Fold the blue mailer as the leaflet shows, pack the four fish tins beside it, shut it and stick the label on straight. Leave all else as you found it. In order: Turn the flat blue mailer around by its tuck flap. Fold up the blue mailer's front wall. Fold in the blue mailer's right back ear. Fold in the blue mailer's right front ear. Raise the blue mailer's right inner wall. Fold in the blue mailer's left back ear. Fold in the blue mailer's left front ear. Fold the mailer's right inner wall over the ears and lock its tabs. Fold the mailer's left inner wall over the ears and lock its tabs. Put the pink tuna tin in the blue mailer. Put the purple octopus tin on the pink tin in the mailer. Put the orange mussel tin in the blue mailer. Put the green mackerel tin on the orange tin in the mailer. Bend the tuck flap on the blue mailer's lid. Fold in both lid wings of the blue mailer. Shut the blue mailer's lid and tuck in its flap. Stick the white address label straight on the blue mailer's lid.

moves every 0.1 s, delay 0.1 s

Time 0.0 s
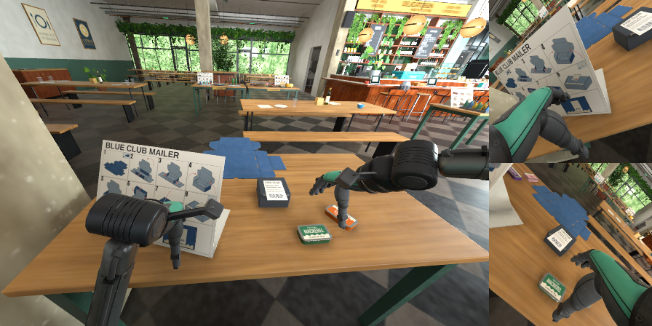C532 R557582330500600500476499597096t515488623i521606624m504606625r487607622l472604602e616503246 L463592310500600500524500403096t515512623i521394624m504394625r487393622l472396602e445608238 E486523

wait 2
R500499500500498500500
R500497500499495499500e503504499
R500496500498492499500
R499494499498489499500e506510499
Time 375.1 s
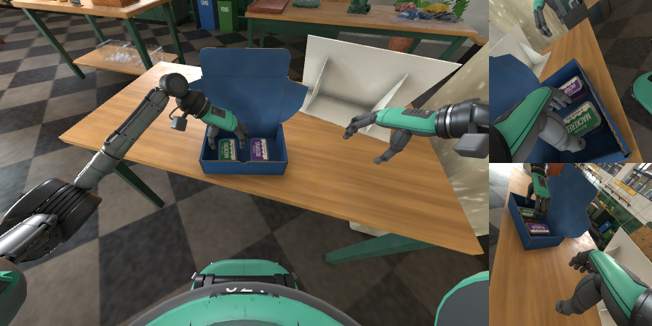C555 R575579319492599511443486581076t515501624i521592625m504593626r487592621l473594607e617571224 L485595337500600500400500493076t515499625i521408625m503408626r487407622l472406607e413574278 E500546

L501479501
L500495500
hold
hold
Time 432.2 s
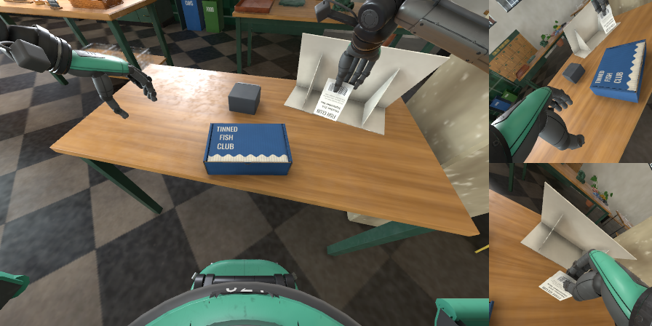C555 R567565365500600500554500584000t515540624i521551624m504550625r487547622l472549609e608533278 L431565339506600506435509424065t516493625i521413625m504413625r488413622l472411609e378552250 E500546

hold
hold
hold
hold
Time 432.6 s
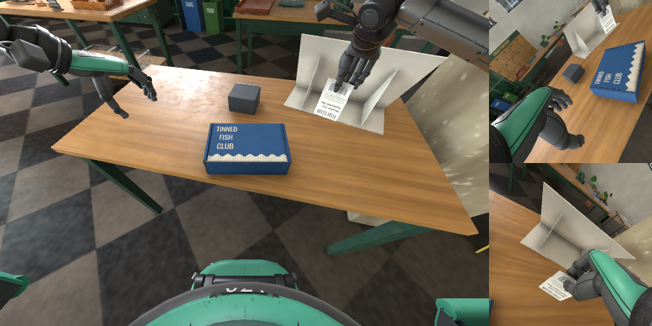C555 R566564365500600500554500584000t515540624i521551624m504550625r487547622l472549609e607533279 L431564339506600507435509424065t516493625i521413625m504413625r488413622l472411609e378552251 E500546

hold
R499499498500498500500 L503501500500502500500i500501500m500501500
R493498492499488500500 L519508505500510501500t499496500i500506500m500505500r500505500l500505500
R487498486498477500500 L538517510499519502500
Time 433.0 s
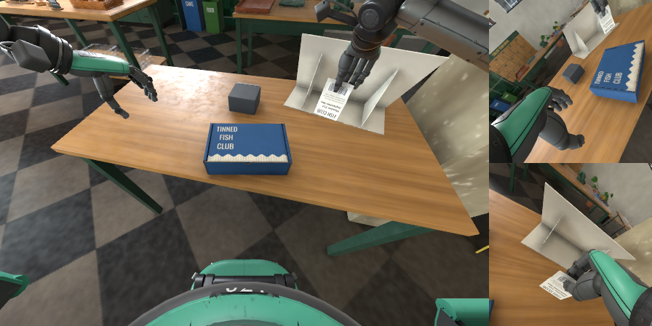C555 R566564365500600500552500585000t515540624i521551624m504550625r487547622l472549609e607533279 L432565340506600507434509425065t516493625i521414625m504414625r488413622l472411609e378552251 E500546

R484497483497470500500 L550523514498525503500t500496500i500505500m500505500r500505500l500504500
R483497482497468500500 L551523515498526504500t500496500i500505500m500505500r500505500l500504500
R483496481497468500500 L550523514499526504500t500496500i500505500m500505500r500505500l500505500
R482496481497468500500 L550523513499526503500t500496500i500505500m500505500r500505500
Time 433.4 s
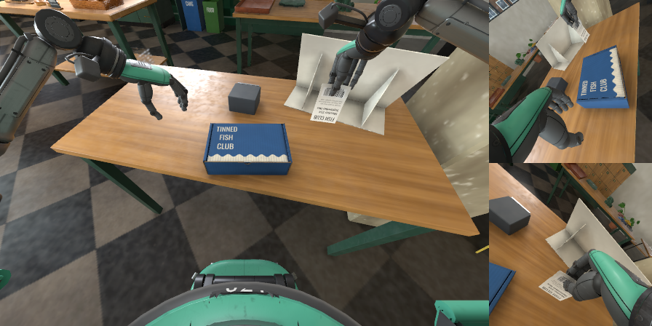C555 R559563356502600496509504600000t515540624i521551624m504550625r487547622l472549609e612534272 L453575345503600502411503455051t515487625i521422625m504422625r488421622l472419609e392561270 E500546

R482496481497468500500e506498492 L550523513499526503500t500496500i500505500m500505500r499505500l500504500
R482496482497469500500e505497493 L547521512499524503500t500496500i500505500m500505500r499505500l500505500
R482496482497469500500 L531513508500516502500t500496500i500505500m500505500r500505500
R482496482496468500500 Lt500495500i500505500m500505500r500506500l500504500
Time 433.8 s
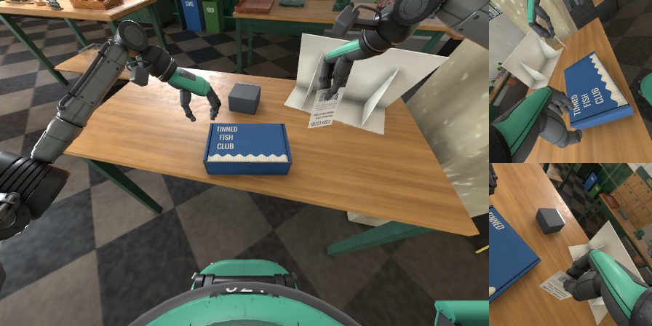C555 R552562349506600493466508594000t515540624i521551624m504550625r487547622l472549609e614533270 L471583350499600500401499486040t515483625i521428625m504428625r487427622l472425609e407562282 E500546

R481497482496468499500 L500500500t500495500i500505500m500505500r500506500l500505500
R480497484497469499500 Lt500495500i500505500m500505500r500506500
R480498487497469498500 Lt500495500i500505500m500505500r500506500l500505500
R480499489497469498500 Lt500495500i500505500m500505500r500506500l500505500
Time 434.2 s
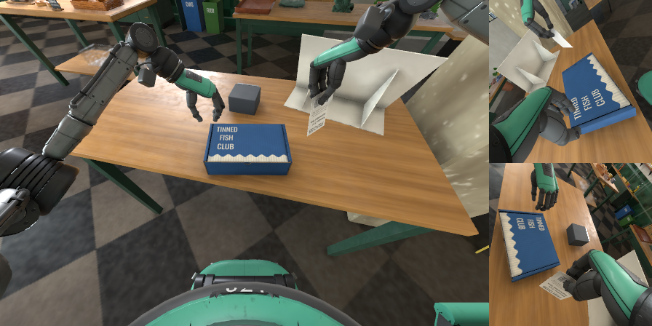C555 R544561343511599493430513570000t515540624i521551624m504550625r487547622l472549609e613534272 L471583350500600500401500486028t515477625i521434625m504434626r487435622l473430609e408563283 E500546

R480499490497468497500 Lt500494500i500505500m500505500r500506500l500505500
R479499491498468496500e485497518 Lt500494500i500505500m500506500r500506500l500505500
R478499493498469495500 Lt500494500i500505500m500506500r500506500l500505500
R478500495498469495500 Lt500494500i500505500m500506500r500506500l500505500
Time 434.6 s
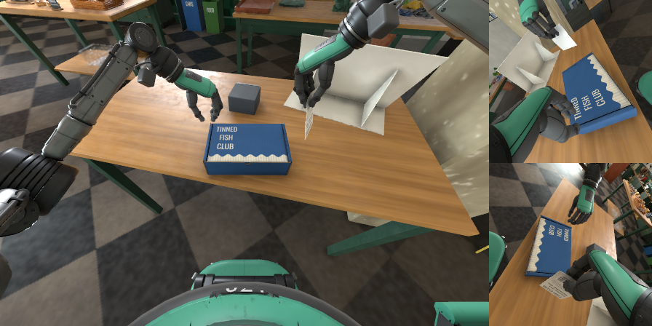C555 R536560339520598496408520533000t515540624i521551624m504550625r487547622l472549609e606533279 L471583350500600500401500486014t515470625i521441625m504441626r487442622l472436609e408563283 E500546

R477500497499469495500 Lt500494500i500505500m500506500r500506500l500505500
R478501498500469495500 Lt500494500i500505500m500506500r500505500l500506500
R478501498500469494500 Lt500494500i500506500m500505500l500506500
R479502499500469494500 Lt500494500l500506500
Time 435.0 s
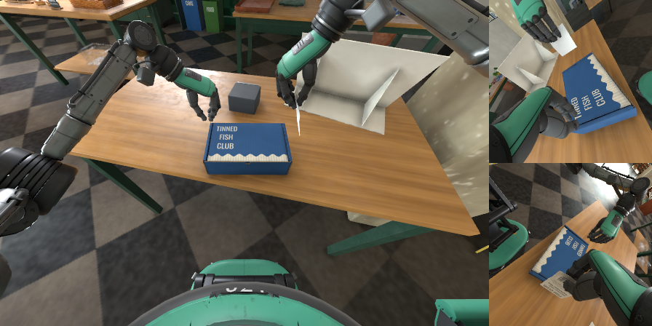C555 R528561338527596505404527492000t515540624i521551624m504550625r487547622l472549609e596533288 L471582350500600500401500486000t515463625i521447626m504448626r487449622l472443609e408562283 E500546

R480502500501469494500 Lt500494499
R482503500502469495500e476495513 Lt500491497i499505498m500502499
R483503500503469496500e478494511 Lt501485494i499509496m500504497
R483503500503469496500 Lt502483493i499510496m500504497
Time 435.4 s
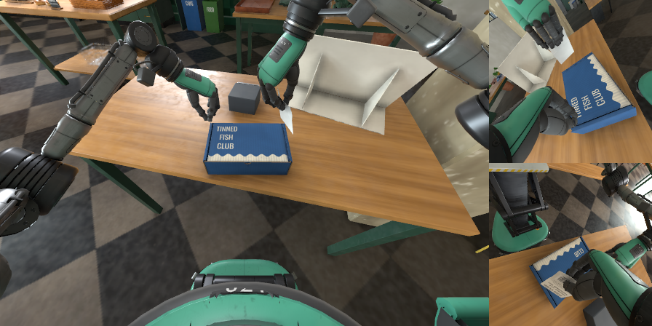C555 R520562339529594520419535454000t515540624i521551624m504550625r487547622l472549609e586532293 L471583350500600500401500486000t515457624i521449626m504450625r487449622l472447609e408562282 E500546

R484503500503469496500 Lt502490496i499507497m500502499
R485504501504469496500 Lt501498499i500503499m501500500
R486504502504469497500 Lt500499499i500503499
R487504502504469497500i499494498m501494496
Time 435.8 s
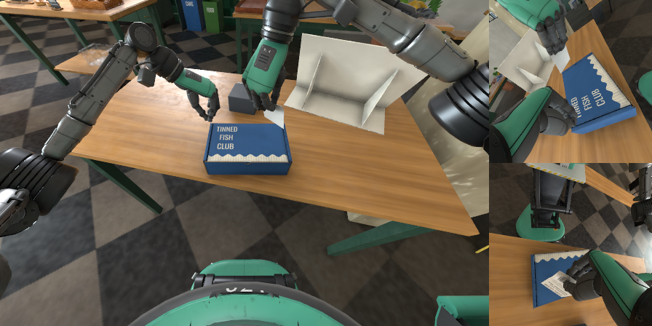C555 R514564340522591536447542426000t515540624i521551624m504550625r487547622l472549609e578531297 L471583350500600500401500486000t515458624i521448626m504450625r487449622l472447609e408563282 E500546

R488504502504469497500e487490504
R488505502505469497500e491486502
R488504503505469498500e491489502
R488504503504471498500e491496502
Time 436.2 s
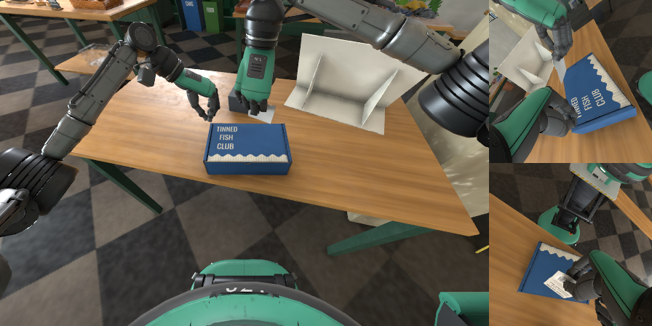C555 R508566342507588548484548414000t516540624i521551625m505549624r487547622l472549609e573528298 L471583350500600500401500486000t515458623i522449626m505450625r487449622l472447609e408563283 E500546

R493503502502481499500
R497502500501492499500
R500499500
hold
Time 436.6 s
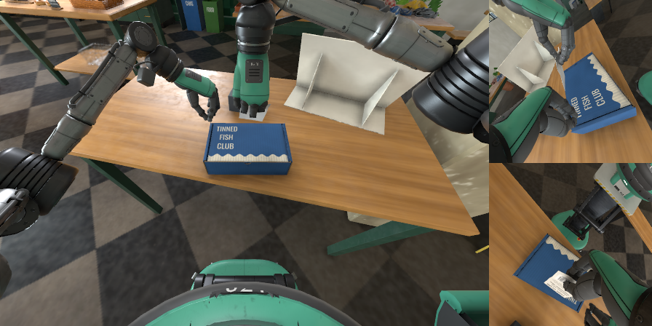C555 R506566342500587550500550413000t516540624i521551625m505549624r487547622l472549609e572527298 L471583350500600500401500486000t515458623i522449626m505450625r487449622l472447609e408562282 E500546

hold
hold
hold
R500500499i499492497m500495498
hold
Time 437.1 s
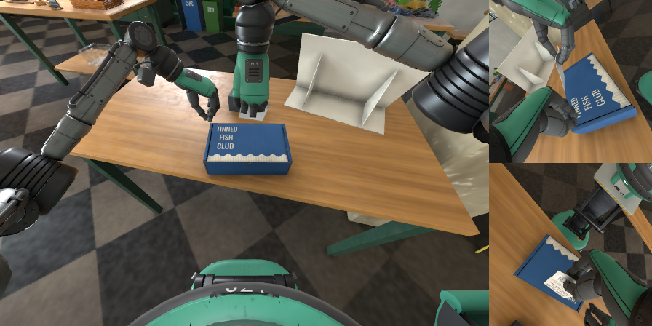C555 R506566342500586550500550414000t516540624i521551625m505549624r487547622l472549609e572527298 L471583350500600500401500486000t515458623i522449626m505450625r487449622l472447609e408562282 E500546

Lt501497499
hold
hold
R499508499500503495500 Lt500496500i499503499
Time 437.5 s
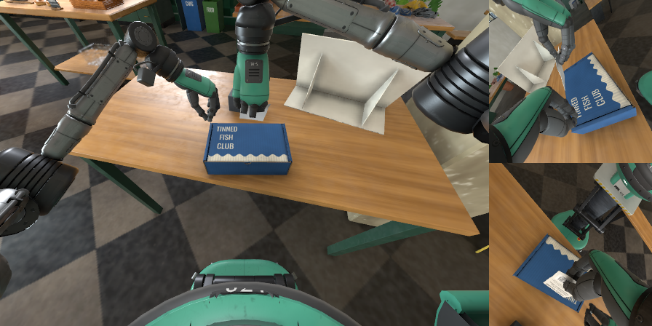C555 R506566342500586550500550414000t515540624i521551625m504549625r487547622l472549609e572527298 L471583350500600500401500486000t515459624i522449626m505450625r487449622l472447609e408562283 E500546

R499516499500505491500e487496503
R498521499500505492500e489494502
R499519499e496498501 Lt501496499
R500518494501501499500e502504500 Lt501497498
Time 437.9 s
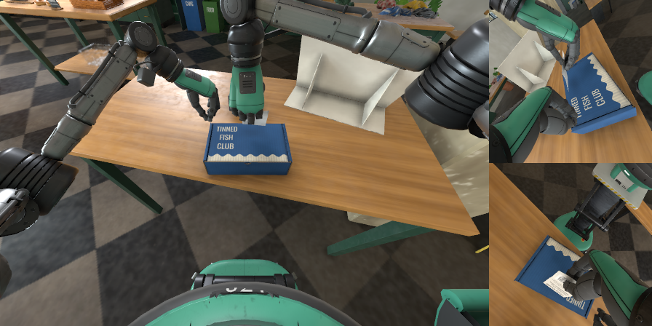C555 R506573342511586550500550414000t515540624i521551625m504549625r487547622l472549609e569526299 L471583350500600500401500486000t515458624i521448626m505450625r487449622l472447609e408562282 E500546

R501517489502500500500
R501516486504500500500
R500516485504500500500 Li500503499
R500517486504500500500
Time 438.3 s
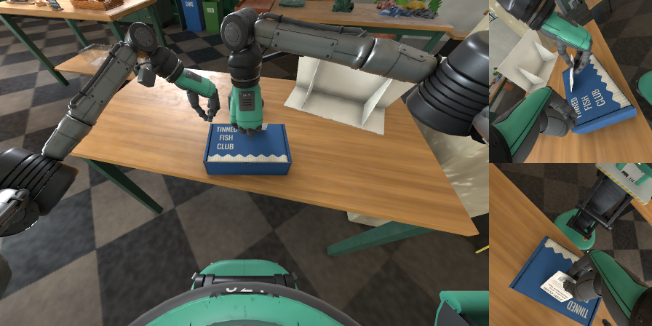C555 R506580337511584554500554416000t515540624i521551625m504549625r487547622l472549609e572529298 L471583350500600500401500486000t515458624i521448626m505450625r487449622l472447609e408563283 E500546

R500517487504500500500
R500518489 Lt500497499
R500518490
R500519491
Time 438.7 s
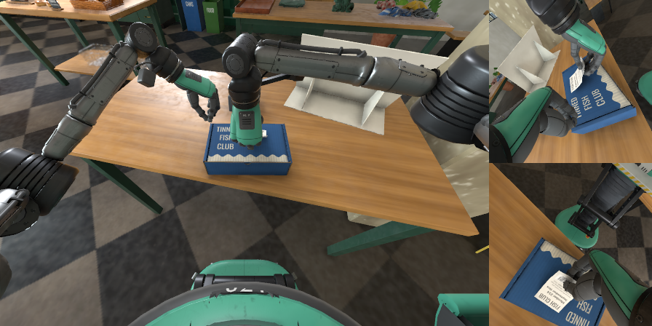C555 R506587333511581557499557418000t515540624i521551625m504549625r487547622l472549609e574532298 L471583350500600500401500486000t515458624i521448626m505450625r487449622l472447609e408563283 E500546

R500518493
R500512496
hold
hold
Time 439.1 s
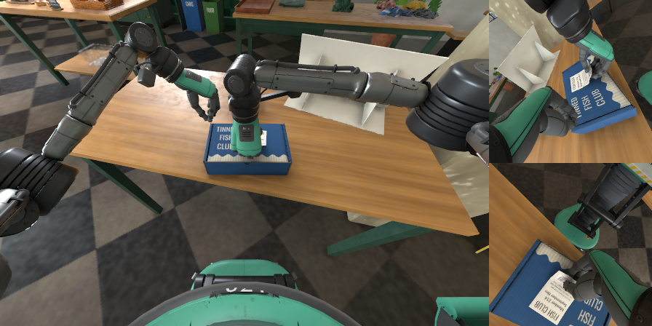C555 R506593331511582557499557418000t515540624i521551625m504550625r487547622l472549609e575535298 L471583350500600500401500486000t515458624i521449626m505450625r487449622l472447609e408563282 E500546

hold
R500499501500496500500
R501500502500493500500
R502500502501492500500e502496500
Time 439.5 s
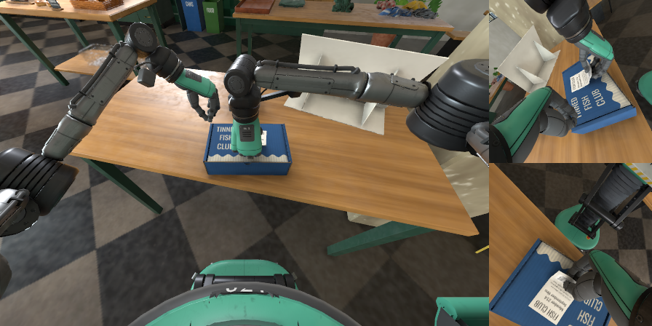C555 R506592331509582557503557418000t516540624i521551625m504549625r487547622l472549609e575535298 L471583350500600500401500486000t515458624i521448626m505450625r487449622l472447609e408563283 E500546

R502500502501492500500
R501499502
Rt500514495m500497498 Lt501496500i499504499
hold
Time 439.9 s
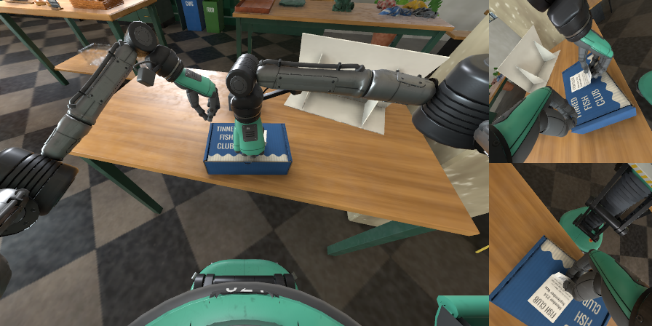C555 R507592332505581558509558419000t516539624i521551625m504549624r487547622l472549609e576534297 L471582350500600500401500486000t515459624i521449626m505450625r487449622l472447609e408562283 E500546

Lt501496499
Lt500498499i500503499m499500500
hold
hold
Lt501496498
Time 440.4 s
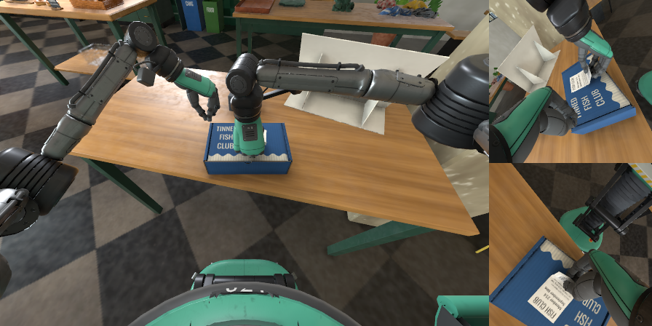C555 R507592332505581558509558419000t516540624i521551625m504549624r487547622l472549609e576534297 L471583350500600500401500486000t514459624i521450625m504450625r487449622l472447609e408562283 E500546

Lm500501500
hold
R499496500500504500500 Lt501496499
R498491499500510500500
R498486501500511500500
R499486503
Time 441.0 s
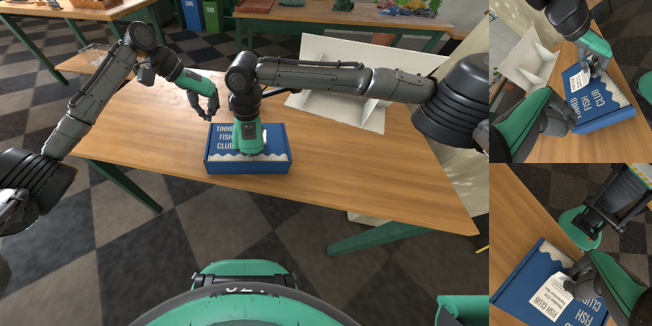C555 R506590332510581558502558418000t516540624i521551625m504550625r487547622l472549609e575533298 L471583350500600500401500486000t514460624i521450625m504451625r487449622l472447609e408562282 E500546

R500486505
R500486505
R499485506498500500500
R500486507497500500500 Lt501496499
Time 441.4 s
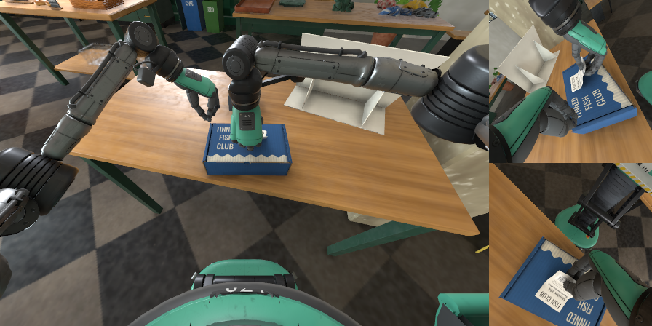C555 R506584334511581557500557418000t515540624i521551625m504550625r487547622l472549609e574531298 L471582350500600500401500486000t514460624i521450625m504451625r487449622l472447609e408562283 E500546

R500487509497500500500i499491496m500495498 Li500501500
R500488509497500500500
R500491506
R500495502499500500500
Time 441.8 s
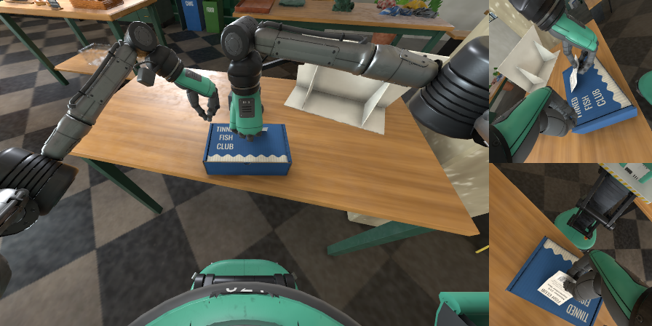C555 R506580337511584553500553416000t515540624i521551625m504550625r487547622l472549609e572529298 L471583350500600500401500486000t514459624i521449626m504451625r487449622l472447609e408562282 E500546

Li500502499
hold
hold
R500497503499500500500
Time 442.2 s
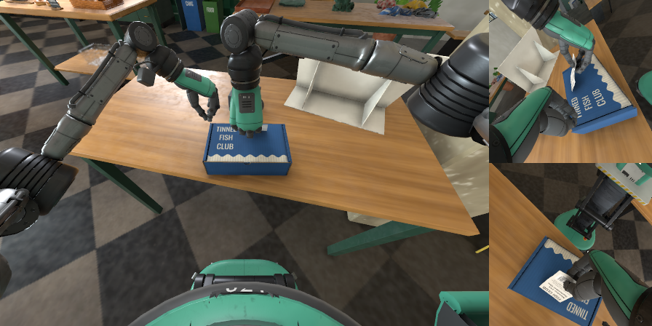C555 R506579337511584553500553415000t515540624i521551625m503550625r487547622l472549609e572529298 L471583350500600500401500486000t514459624i521449626m504451625r487449622l472447609e408562283 E500546

R500493507498500500500
R500490509498500500500
R501491508498500500500
R501491506499499502500
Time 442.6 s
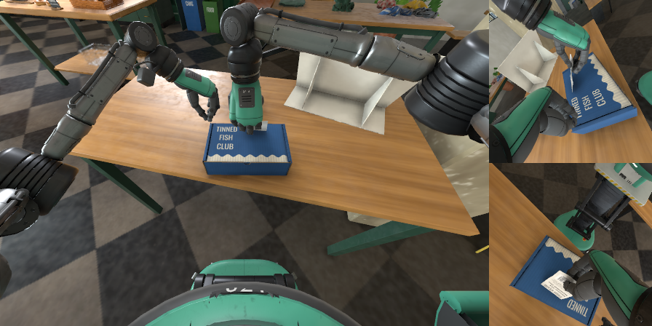C555 R506576340511585551500551414000t515540624i521551625m503550625r487547622l472549609e570528299 L471583350500600500401500486000t514459624i521449626m504451625r487449622l472447609e408562282 E500546

R501492505499497505500
R502492503500496507500e511496497
R502494502500496507500
R502495501t499514495
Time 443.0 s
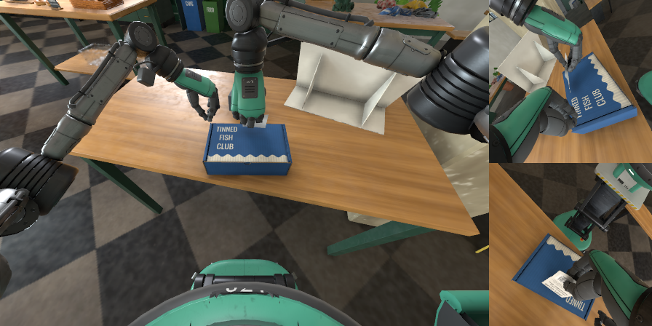C555 R506574342503586550499550413000t515540624i521551625m503550625r487547622l472549609e573527298 L471583350500600500401500486000t514459624i521449626m504451625r487449622l472447609e408562282 E500546

R500498500500499502500
hold
hold
Lt501496499i499503499
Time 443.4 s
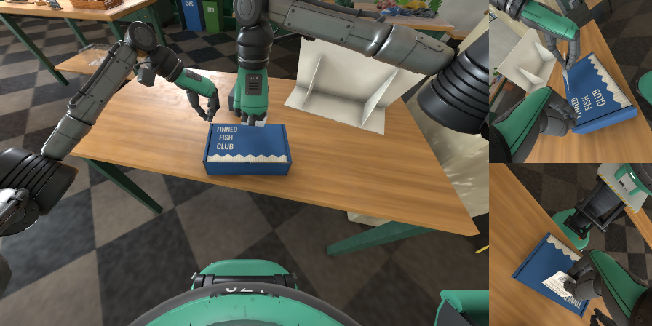C555 R506573342500587550499550413000t515540624i521551625m503550625r487547622l472549609e573527298 L471583350500600500401500486000t514459624i521449626m504451625r487449622l472447609e408562282 E500546

R500500500500499498500
R498500500500498496500
R497500500500497494500
R496499500500497493500
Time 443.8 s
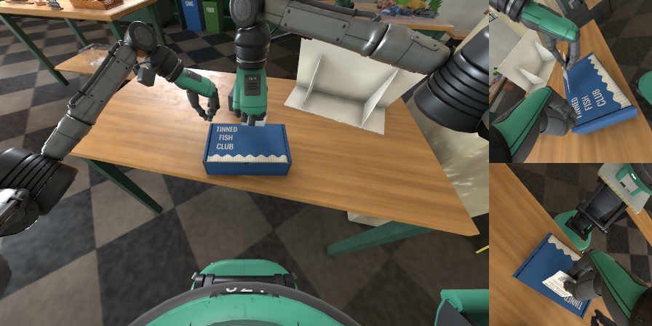C555 R506573342503586550504550414000t515540624i521551625m503550625r487547622l472549609e571527299 L471583350500600500401500486000t514458624i521449626m504451625r487449622l472447609e408562283 E500546

R497503499501498494500
R499509497
R501514493502499499500
R502515489502500500500 Lt501497499i500503499
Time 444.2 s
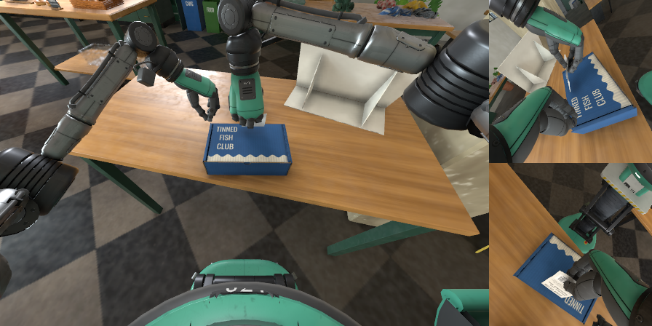C555 R506576341507585552508551414000t515540624i521551625m503550625r487547622l472549609e569527299 L471583350500600500401500486000t514458624i521449626m504451625r487449622l472447609e408562283 E500546

R501514487503500501500
R501514487504500501500
R501515487504500501500
R501516488504500500500
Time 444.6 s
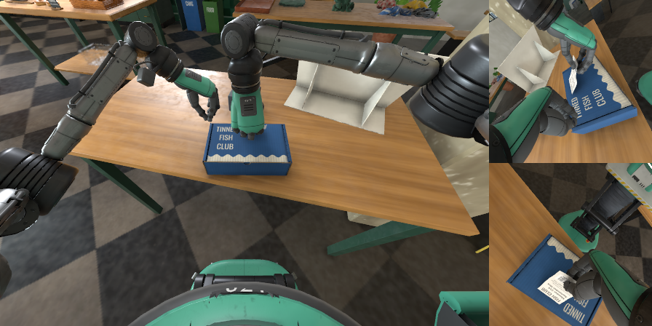C555 R506582336506583556508555417000t515540624i521551625m503550625r487547622l472549609e573530298 L471583350500600500401500486000t514459624i521449626m504451625r487449622l472447609e408563283 E500546

R501516490 Lt501496499
R501517491
R501517492
R501517493e503504499
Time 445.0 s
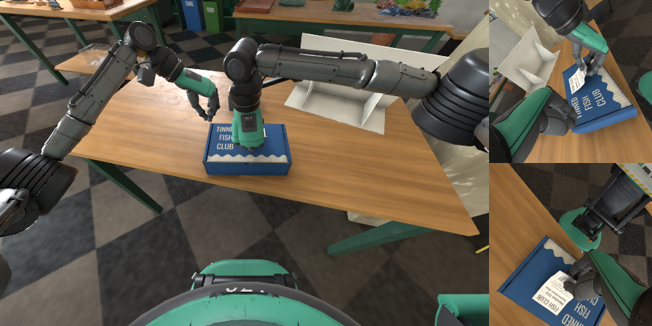C555 R506589333506581558508557418000t515540624i521551625m503550625r487547622l472549609e575533298 L471583350500600500401500486000t514458624i521449626m504451625r487449622l472447609e408562283 E500546

R500514495
Lt501497499
hold
hold
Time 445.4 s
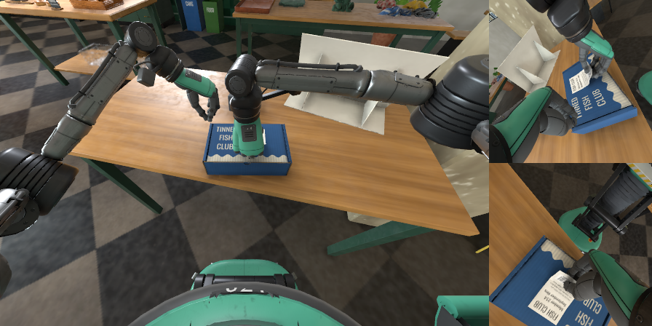C555 R506592332506582558508557418000t515540624i521551625m503550625r487547622l472549609e576534297 L471583350500600500401500486000t514458624i521449626m504451625r487449622l472447609e408562282 E500546

L518502499500502495500
L535504499501504491500
L547506499501505489500
L547505499501504489500
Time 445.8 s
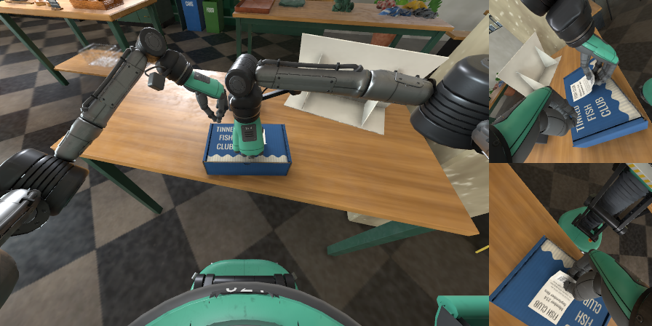C555 R506592332506582558508557418000t515540624i521551625m503550625r487547622l472549609e576534297 L480584350507600501401507489000t514458624i521449626m504451625r487449622l472447609e411564283 E500546

L547505498501504489500
L545506498501504489500
L539514499501504490500t501496499
L530522499501503492500
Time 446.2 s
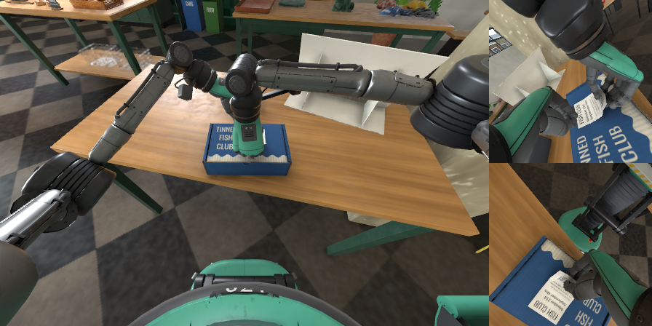C555 R506592332506582558508557418000t515540624i521551625m503550625r487547622l472549609e575534297 L501587350523597501403523496000t514458624i521449626m504451625r487449622l472447609e422570285 E500546

L517522500
L507515500t501497499
L500512500
L499510499
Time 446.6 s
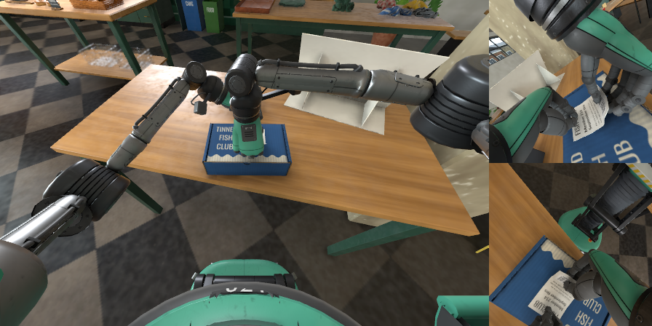C555 R506592332506582557508557418000t515540624i521551625m503550625r487547622l472549609e576534297 L505594350527596501404527497000t514458624i521449626m504451625r487449622l472447609e425573284 E500546

L499506499
L500505499t501493497i500506498m501502499
Lt503483492i499512495m501505497
Lt504473486i498517492m501508496
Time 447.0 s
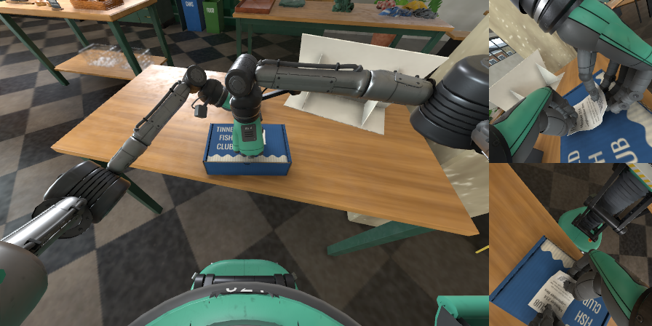C555 R506592332506582558508557418000t515540624i521551625m504550625r487547622l472549609e576534298 L505595350527596501404527497000t515456623i522449626m504450625r487449622l472447609e425574284 E500546

hold
Rt499507498i500495498m500498499
Rt501500500i501500500m500499500
Rt500499500i500501500m500501500r500501500l500501500 L500502500
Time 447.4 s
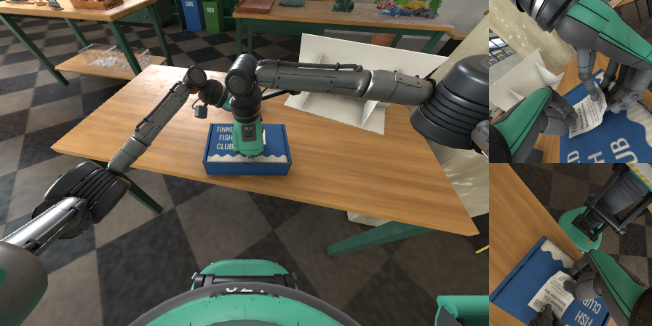C555 R506592332506582558508557418000t515539624i521551625m503550625r487547622l472549609e576534298 L505595350527596501404527497000t514454622i521449626m504451624r487449622l472447609e425574284 E500546

R501500500t500499500i500502500m500502500r500502500l500502500 Li498518492
Rt499498500i500503500m500503500r500503500l500503500
Rt500497500i500503500m500503500r500504500l500504500 Lt505476488
Rt500491500i500511500m500511500r500511500l499511500 Li497516492
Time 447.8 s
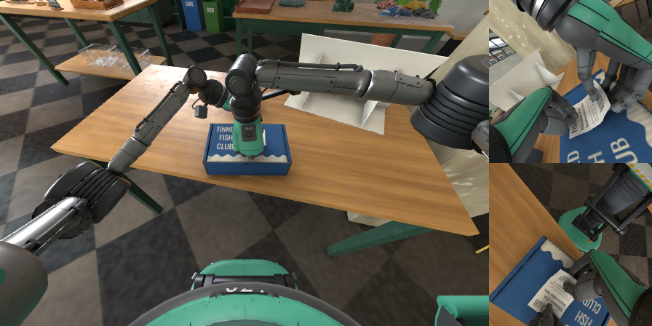C555 R506592331506582558508557418002t515537624i521553625m503553625r487550622l473552609e576534298 L505595350527596501404527497000t514453622i523450625m504451624r487449622l472447609e425574284 E500546

Rt500487500i500519500m500516500r500515500l500515500
Rt500483500i499523499m501515500r500518500l500520500
Rt500489500i500524499m501513500r501511500
Rt500495500i500508500r500511500l500510500
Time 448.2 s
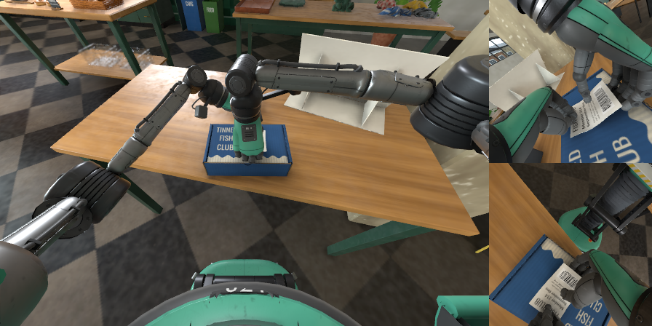C555 R506592332506582558508557418037t515520624i520575624m504570625r487568622l472572609e576534298 L505595350527596501404527497000t513453622i520448626m504451625r487449622l472447609e425574284 E500546

Rm500506500 Lt504480489i500516493m500506497
Ri501501502 Lt503488494i501511496m500503498
Ri501501502m500504501 Lt502497498i500506498m500501500
Ri501501502 Lt500505501i498501500m500499501
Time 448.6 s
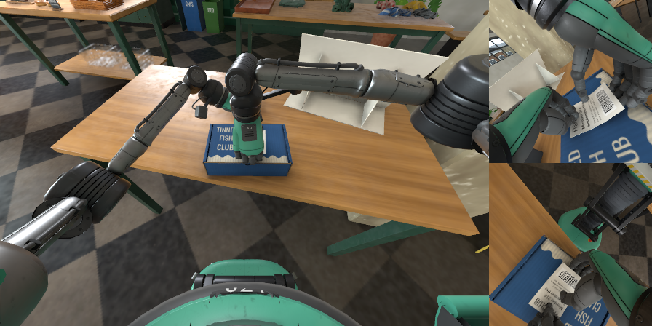C555 R506592331506582557508557418040t515519624i521576625m504574625r487575622l472577609e576534298 L505596350527596501404527497000t514453622i523449626m503451624r487449622l472447609e425574284 E500546

Ri501501501m500503501 Lm500499501
Lt501497499i499505498m500501500
Lt502485493i498511495m500503498
R500502501501500500500i500501500 Lt504475487i498517492m501506496
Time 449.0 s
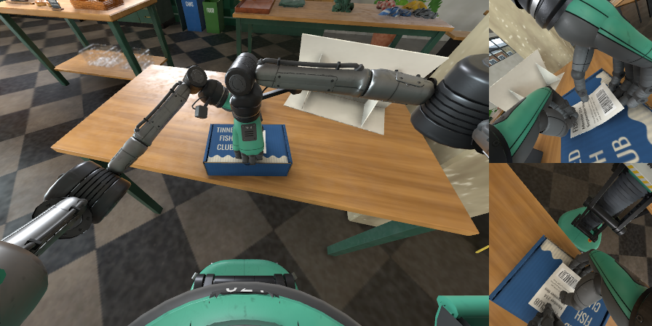C555 R506592331505582557508557418040t515519624i521575626m504574625r487575622l472577609e576534298 L505595350527596501404527497000t514454622i522449626m503451625r487449622l472447609e425574284 E500546

hold
R501500495500499501500 Li500517492
R503496483500497503500m499503501 Lm501507497
R504490473500496505500 Lt506477489i503519492
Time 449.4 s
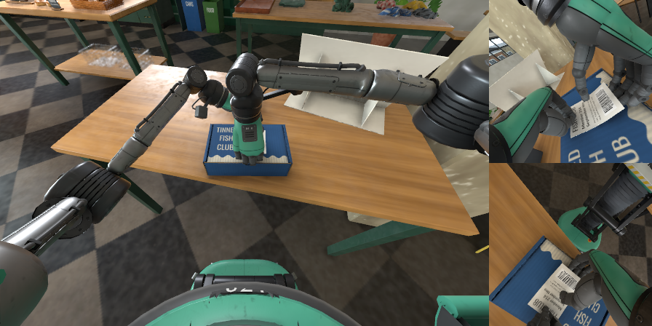C555 R507591329503582558508557418041t515519624i521575626m504575625r487575622l472577609e578534297 L505596350527596501404527497000t512453621i517447626m503451624r487449622l472447609e425574284 E500546

R505486468499496506500i500499500
R504481473497497505500m500499500 Lm502507497
R502475482496498503500m501498500 Lt505482490i499516493m502506497
R501469489495499501500 Lt503490495i500511496m501504499
